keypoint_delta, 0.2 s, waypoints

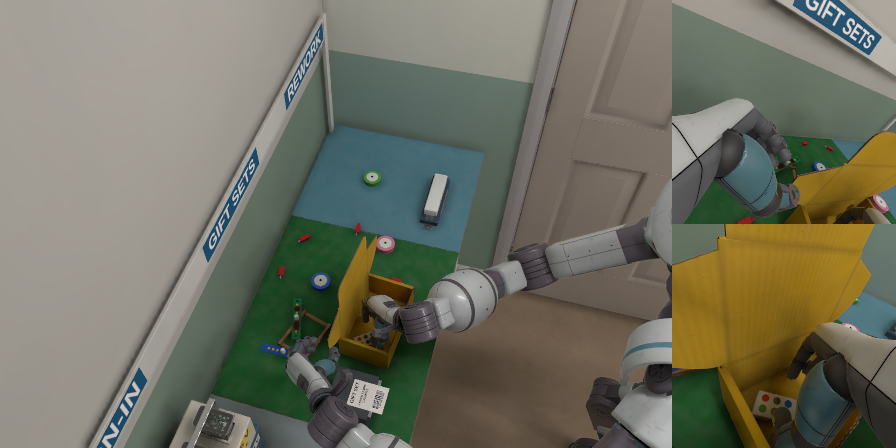R 7 1638 896, -31 95 -8, -25 0 97, 26, tips 24 25 133, 25 90 136, 8 54 88. L -109 1497 775, 31 55 77, 92 2 -39, 34, tips 22 -31 153, 30 -85 155, 6 -85 154. Camera 1686, -4 79 61, 100 5 0

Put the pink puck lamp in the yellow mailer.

R504458503504500495502501504t500497502i500504502m500501504 L502499500493501502501501497t500500500i500500500m500501500
